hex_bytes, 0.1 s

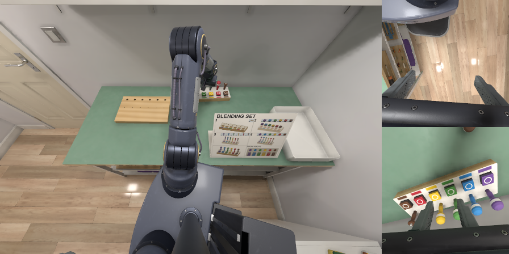R 106 616 667, 7 95 31, -97 0 23, 43. L -351 479 -190, 0 100 0, -26 0 -97, 110. Base. Head -75 60. Camera 1588, 0 87 50, 100 0 0

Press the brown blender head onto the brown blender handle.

90D88D7E18027EC80A9B8800800800800800800000800800800800800
